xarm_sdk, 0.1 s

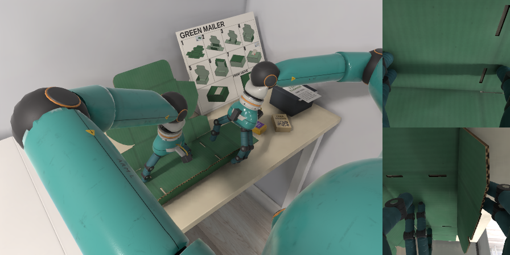R 459 -154 54, 9 39 -92, -100 1 -10, 84, tips 0 -51 145, 12 50 146, -12 50 146. L 532 4 18, 18 -1 -98, -1 100 -2, 126, tips 0 74 145, 12 -73 147, -12 -72 146. Base. Camera 62 297 617, 60 -49 -64, -62 -78 2
right.set_servo_cartesian([459.3, -153.7, 54.1, -174.0, 22.8, -88.4])
right.set_gripper_position(568)
right.move_thumb(0.0, -51.2, 145.4)
right.move_index(11.5, 50.2, 146.3)
right.move_middle(-11.5, 50.3, 146.2)
left.set_servo_cartesian([531.6, 4.0, 18.1, -179.1, 10.1, -179.4])
left.set_gripper_position(850)
left.move_thumb(0.0, 73.6, 144.9)
left.move_index(11.5, -72.5, 146.6)
left.move_middle(-11.5, -72.1, 146.3)
base.move(0.0, 0.0, 0.0)

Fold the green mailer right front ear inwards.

right.set_servo_cartesian([466.7, -176.8, 51.3, -178.5, 28.6, -88.9])
right.move_thumb(0.0, -50.7, 145.0)
right.move_middle(-11.5, 50.3, 146.1)
left.set_servo_cartesian([529.5, 5.6, 7.0, -180.3, 9.8, -180.2])
left.set_gripper_position(765)
left.move_thumb(0.0, 70.3, 146.4)
left.move_index(11.5, -67.6, 148.5)
left.move_middle(-11.5, -71.4, 146.5)
base.move(0.0, -0.1, 0.0)
